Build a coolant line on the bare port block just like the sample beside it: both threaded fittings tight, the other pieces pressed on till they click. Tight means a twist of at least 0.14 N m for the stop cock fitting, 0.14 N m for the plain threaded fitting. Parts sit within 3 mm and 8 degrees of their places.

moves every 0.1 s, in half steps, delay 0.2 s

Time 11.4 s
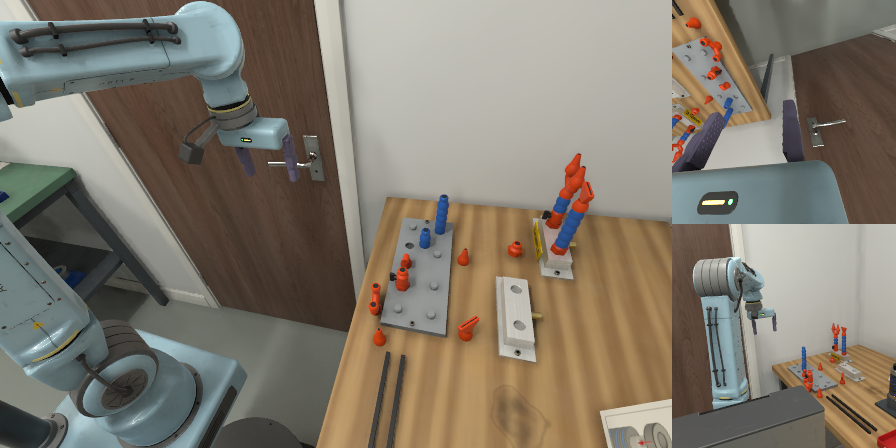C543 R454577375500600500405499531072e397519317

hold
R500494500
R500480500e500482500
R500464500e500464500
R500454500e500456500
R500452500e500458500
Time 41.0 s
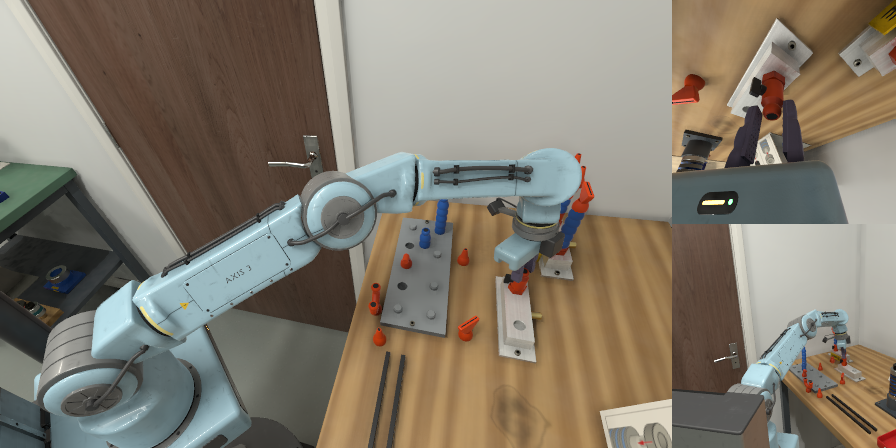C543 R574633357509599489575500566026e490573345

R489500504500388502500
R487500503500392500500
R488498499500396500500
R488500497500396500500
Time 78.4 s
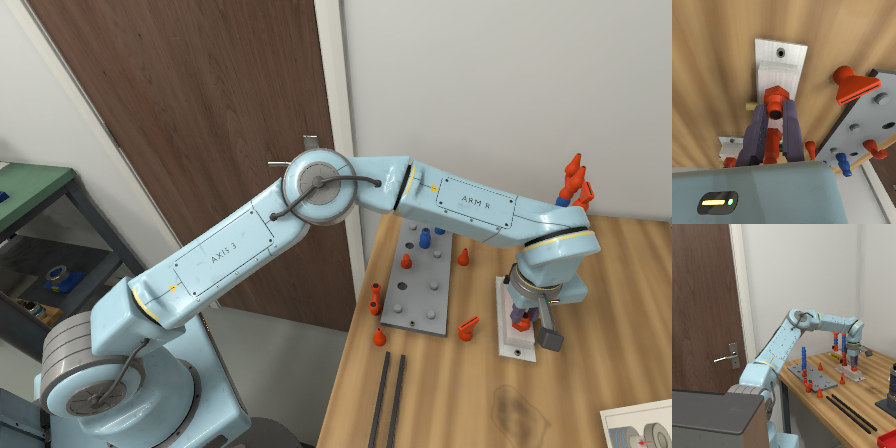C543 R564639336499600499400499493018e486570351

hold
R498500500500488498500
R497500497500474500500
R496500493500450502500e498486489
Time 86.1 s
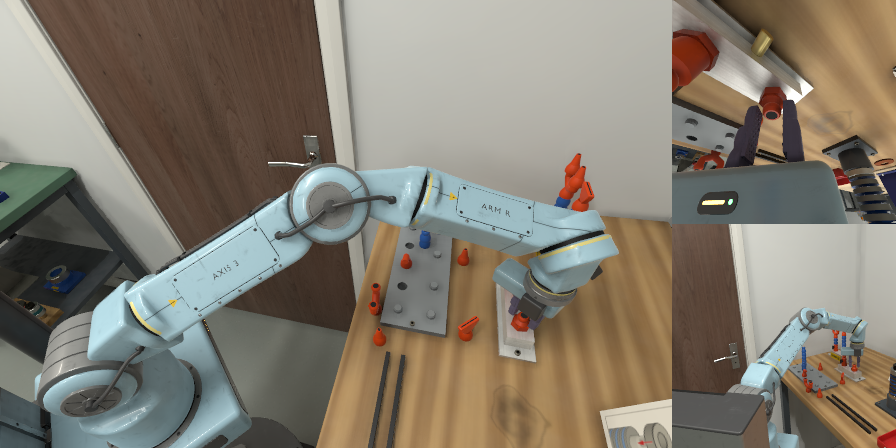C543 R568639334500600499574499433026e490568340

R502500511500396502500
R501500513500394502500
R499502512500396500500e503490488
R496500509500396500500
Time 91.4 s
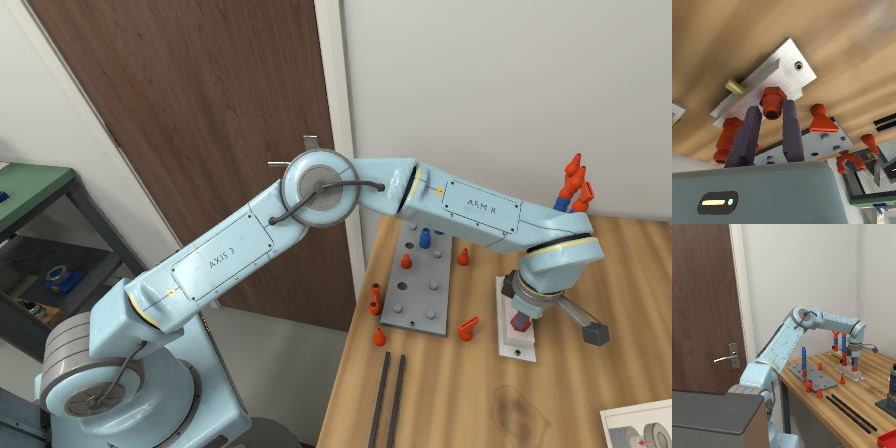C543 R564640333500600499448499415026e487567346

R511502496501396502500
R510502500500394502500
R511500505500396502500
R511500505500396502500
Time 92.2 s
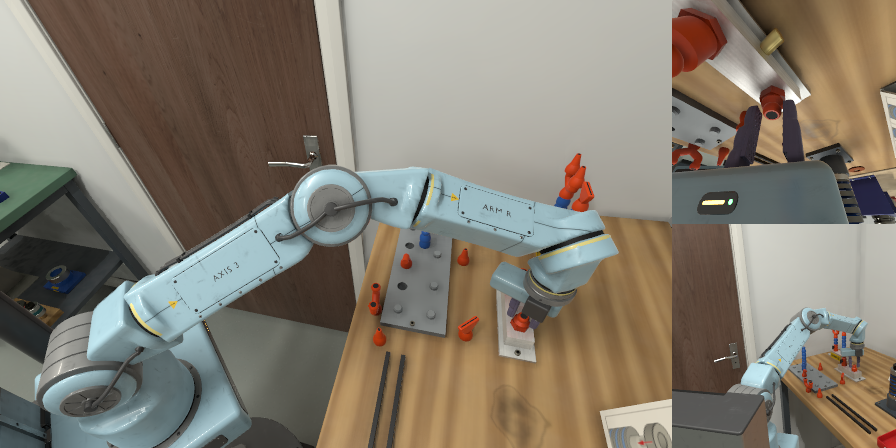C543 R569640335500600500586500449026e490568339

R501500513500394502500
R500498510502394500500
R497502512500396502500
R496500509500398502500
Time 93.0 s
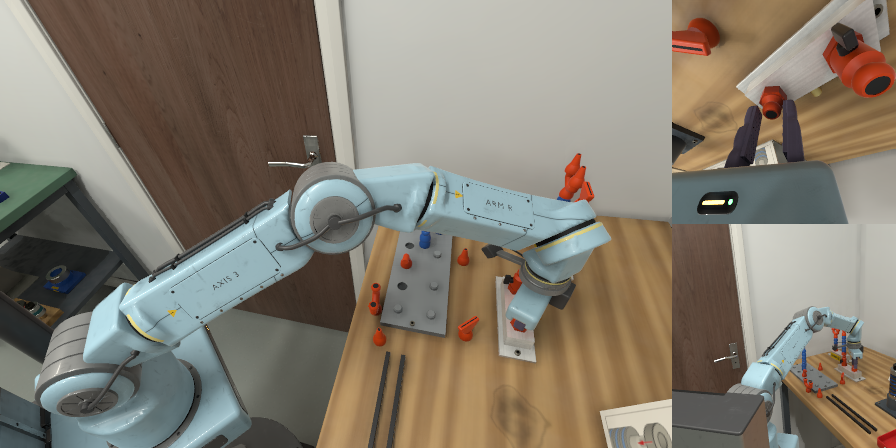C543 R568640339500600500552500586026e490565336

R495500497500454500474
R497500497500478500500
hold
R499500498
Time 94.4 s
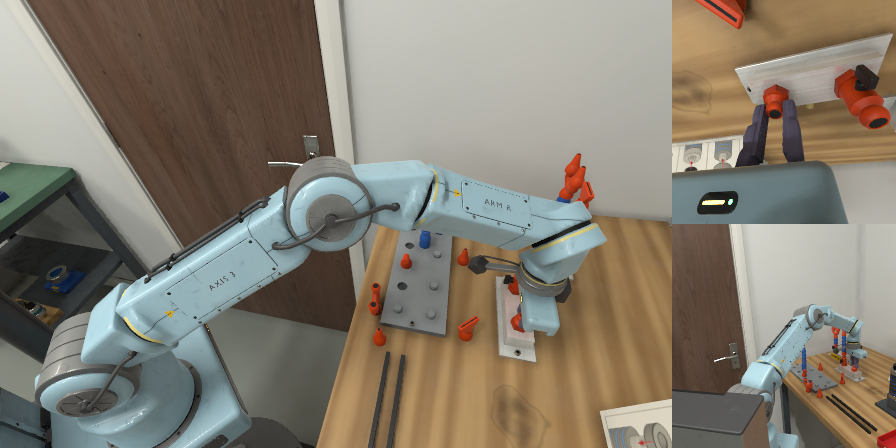C543 R567640338500600500541500591018e490564335

R504500493499606498500
R504500493500606498500e503506505
R502500492500606498500e503504503
R500500492500604498500
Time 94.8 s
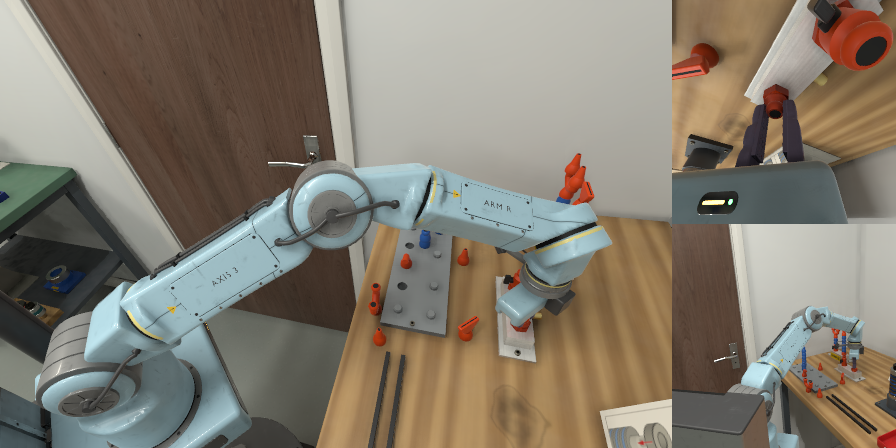C543 R568640337500600500594501534018e490566337

R500500492499602498500
R498500491499606498500
R496500493499606498500
R495500495499606498500
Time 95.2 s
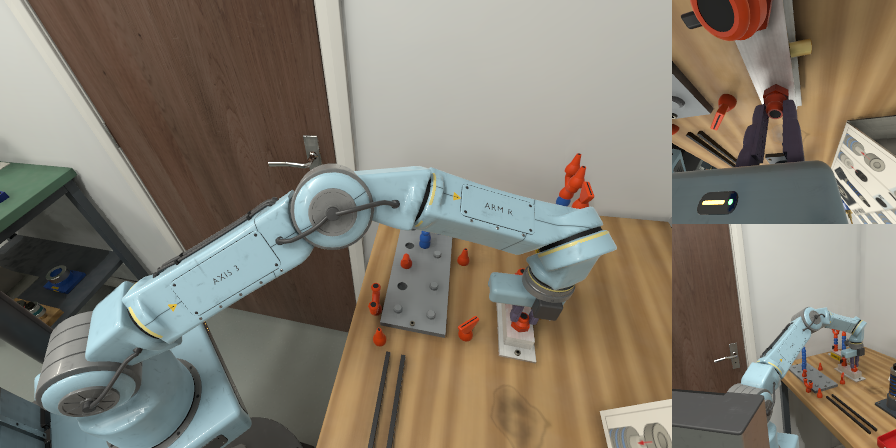C543 R568640335499600500590501457018e490567339

R495500495499606498500
R493500496499604498500
R492500498497604497500
R492500498497602497500
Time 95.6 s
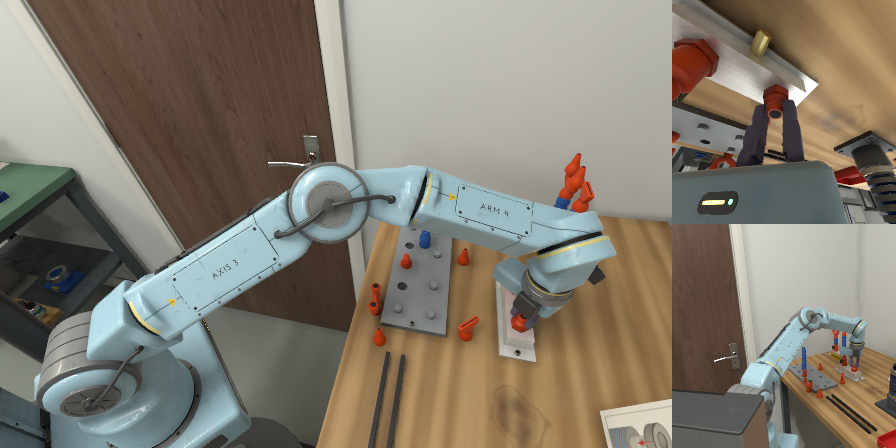C543 R567640334499600501531501405018e489568342

R492500500499604498500
R493500503498602500500
R493500503498596500500
R495500503498576500500
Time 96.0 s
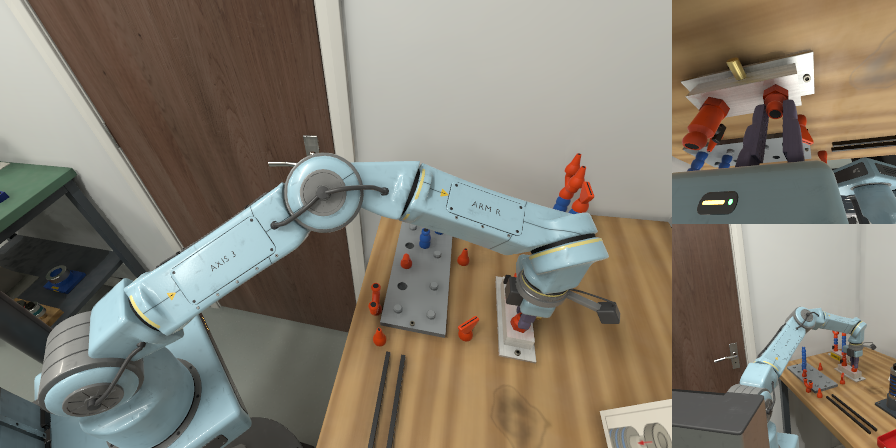C543 R565640334499600501455500411018e488568346

R498500501498552500500
R498500501498534500500
R500500500498526500500
R500500500498518500500
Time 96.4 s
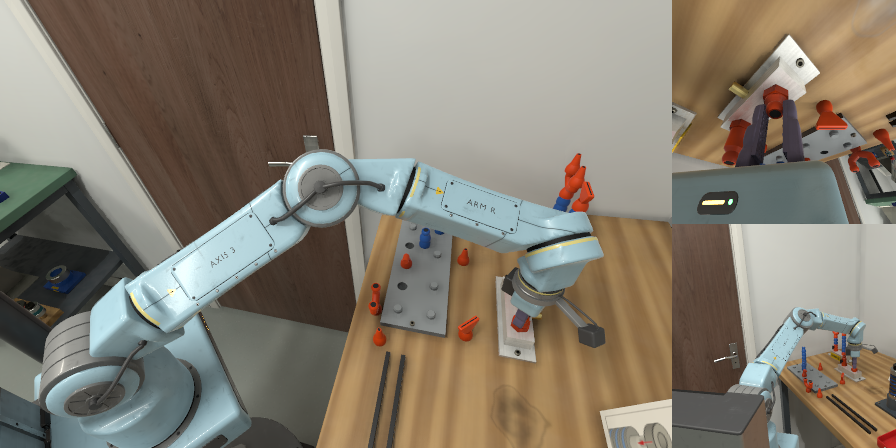C543 R564640335500600500422500438018e487568348

R500500500498512500500
R500500500500510500500
R500500500500500500500
hold
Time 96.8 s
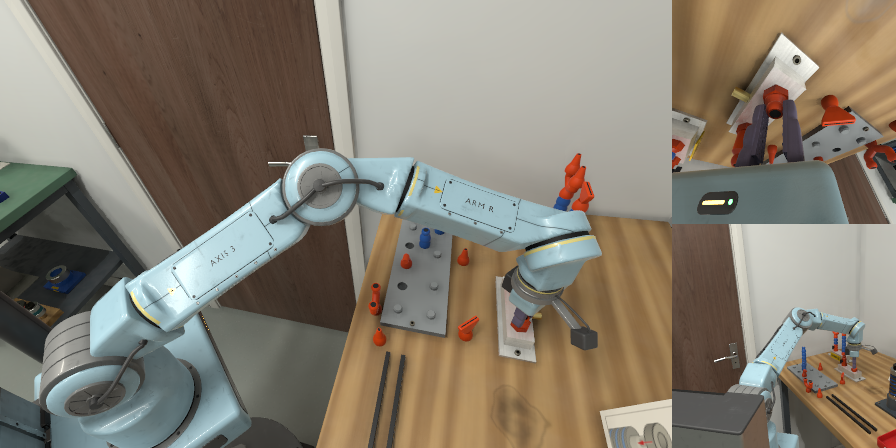C543 R564640335500600500416500446018e487568348

hold
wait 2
R500500500500498500510
R499500498500498500508
R499500498500496500500
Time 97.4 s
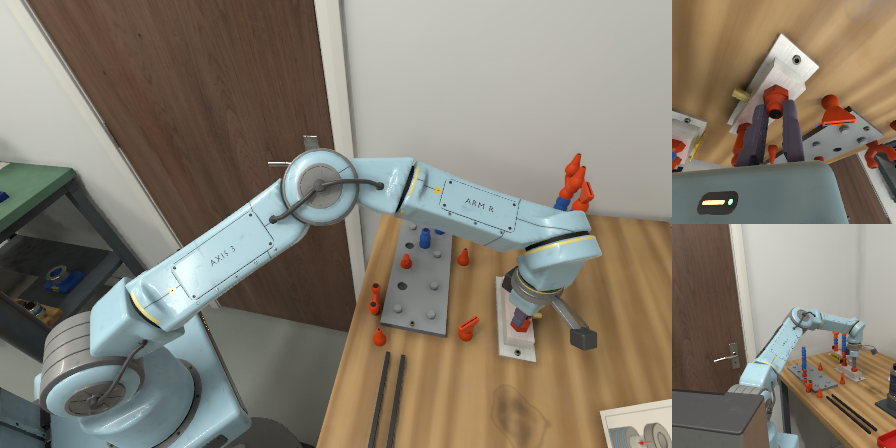C543 R564640335500600500416500445018e487568348

R499500498500482500500
R499500496500464500500
R502502492500436500500e504482472
R506500491500412500500e509480463
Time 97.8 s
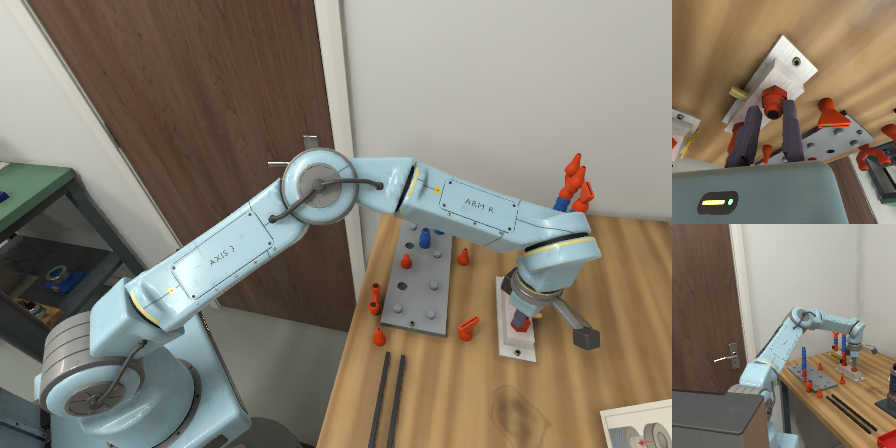C543 R564640334500600500425500434026e487568348

R509498496500422500500
R507500504500446500474
R505502505500470500500
R502500500
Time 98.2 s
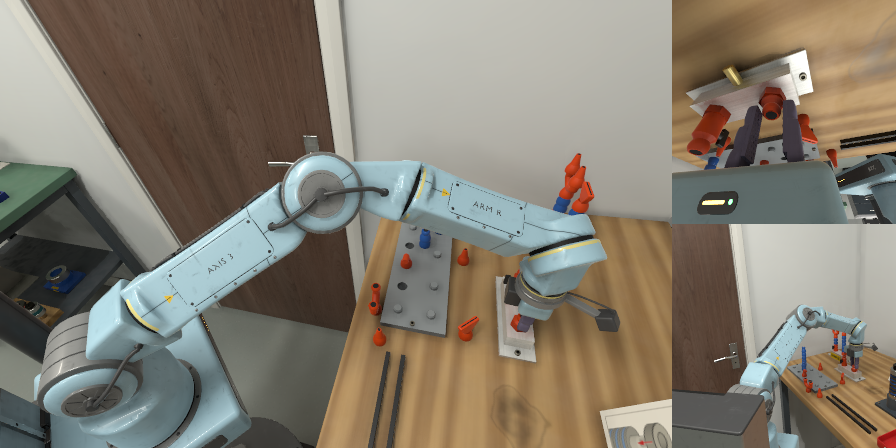C543 R565640334500600500471500404026e488565343

hold
hold
hold
hold
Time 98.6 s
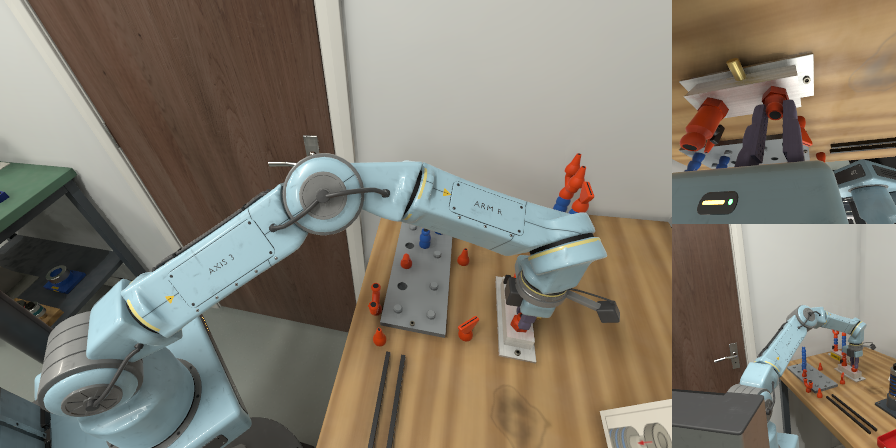C543 R565640334501600500475500403018e488566343

R500500500500502502500
R500500500500504502500
R500500500500506500500
R500500500500506500500
R500500500500506500500
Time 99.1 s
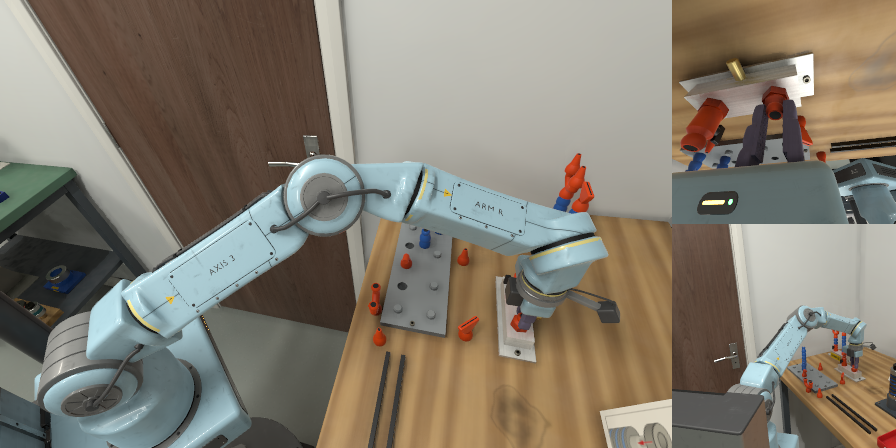C543 R565640334500600500474500404018e488566342

R498500500500508500500
R498500500500510500500
R500500500500508500500
R500500500500508500500
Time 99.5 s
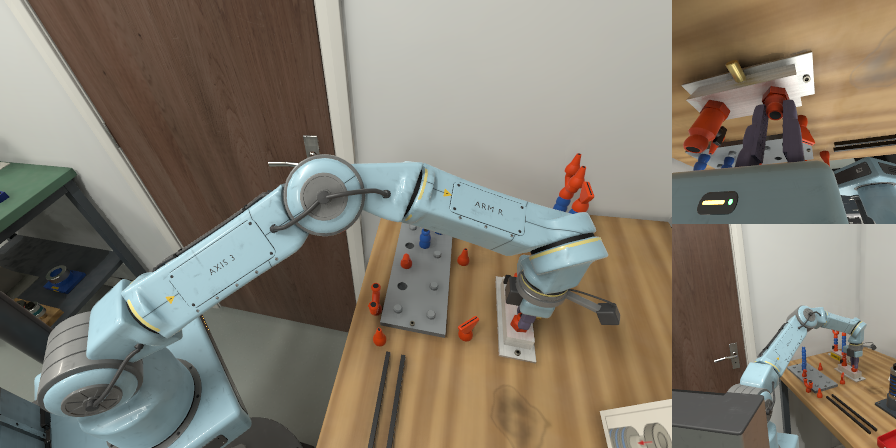C543 R565640334500600500469500405018e488566343

R500500500500510500500
R498500500500516500500
R498500500500520500500
R498500500500518500500
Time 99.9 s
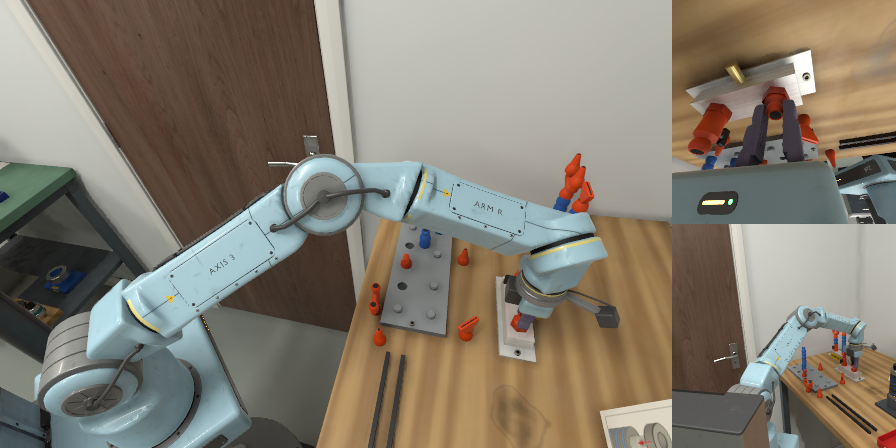C543 R565640334500600500463500407018e488566343

R500500500500512500500
R500500500500496500500
hold
hold
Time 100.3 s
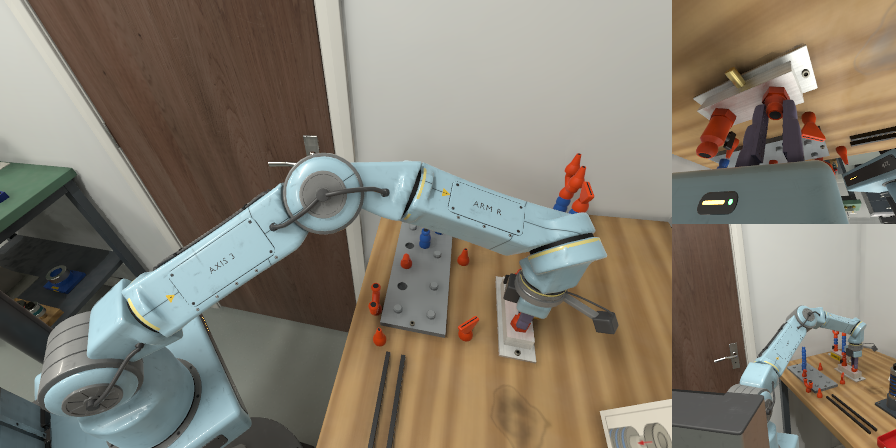C543 R565640334500600500454500411018e488566343

hold
hold
R500500500500498500512
hold
hold
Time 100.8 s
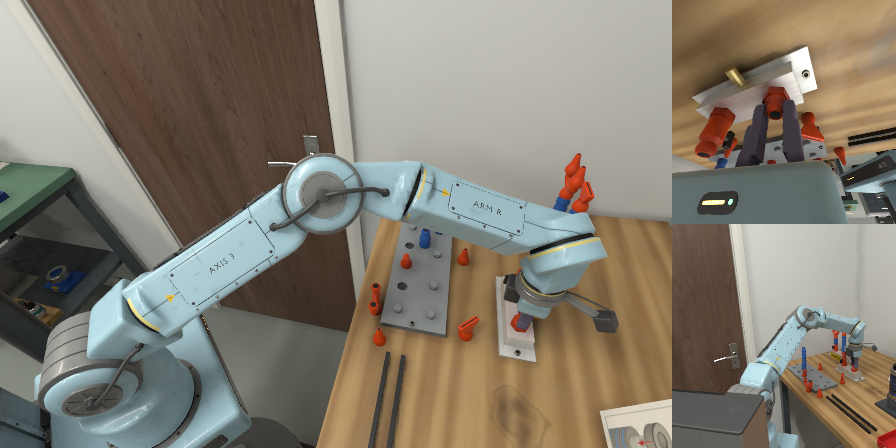C543 R565640334500600500456500410018e488566343

R500500500
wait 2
R499494496
R495484495
R485468513500498498500
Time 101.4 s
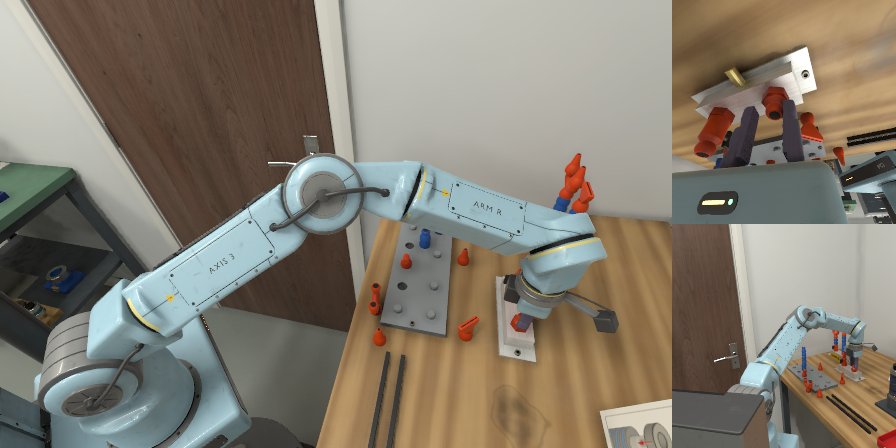C543 R565640334500600500457500410030e488566343

R474456539499494498500
R461458569497490495500
R450468589496486493500
R444478600496484491500
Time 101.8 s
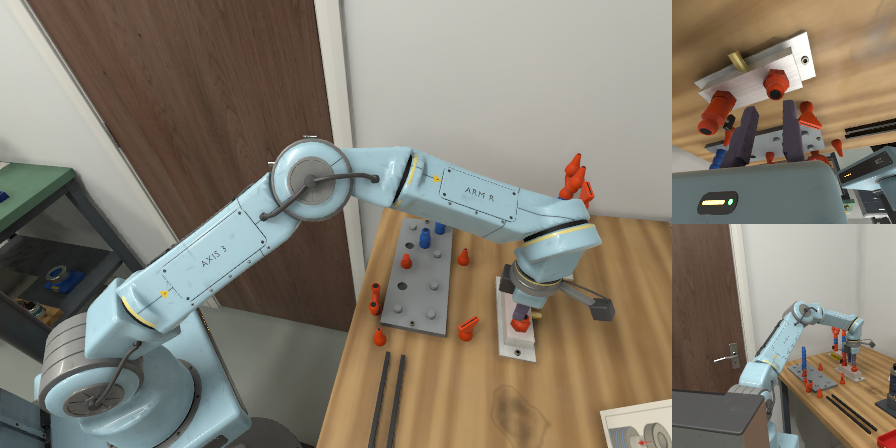C543 R561633339501600500460500409030e481558349

R443484602496482491509
R443492602496480489500
R443496604496480489500
R443500602498482491500
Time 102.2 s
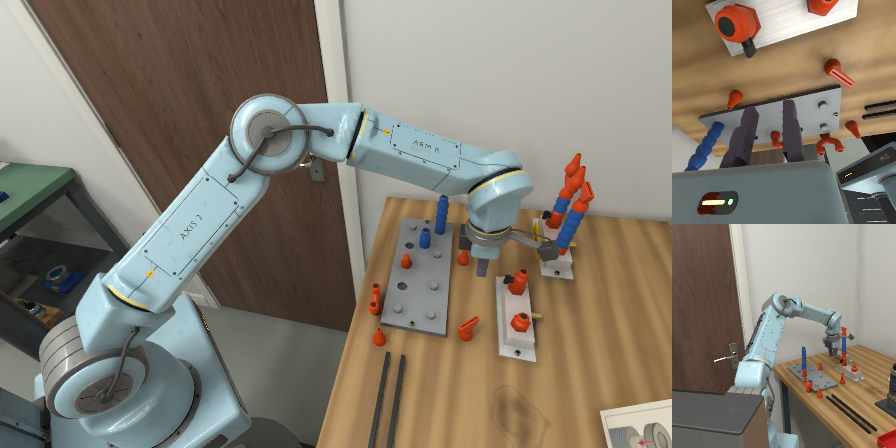C543 R549629360509600498472500404035e466550364

R446506598498484491500
R451514585499488494500
R462520567499494496500
R480514534
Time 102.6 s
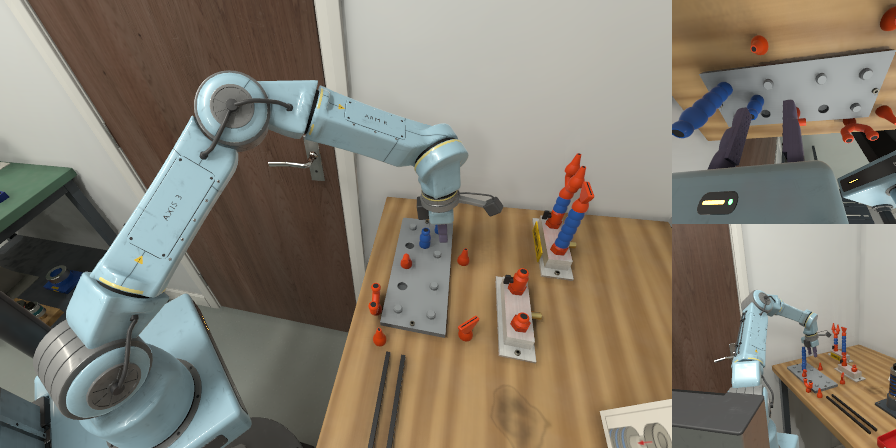C543 R536629382516599497485500401039e452548375

R493504511
hold
hold
R504516501
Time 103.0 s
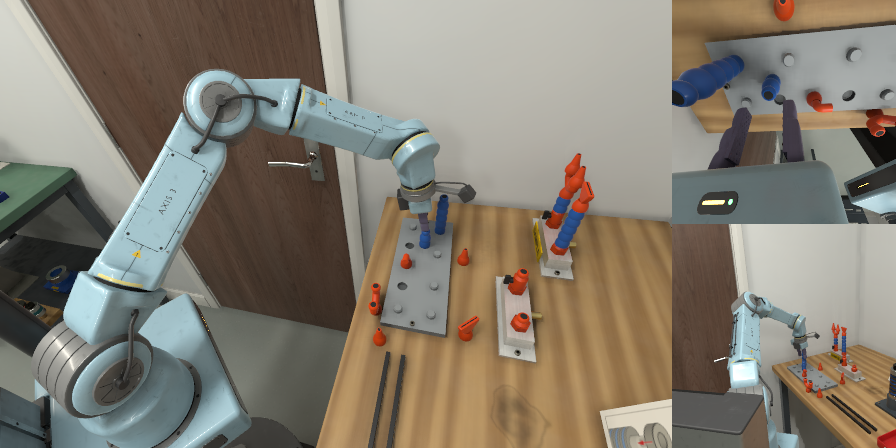C543 R532631389518598497486500401039e450549378

R508530500
R508542500
R502546500e516518502
R498550500e516518502
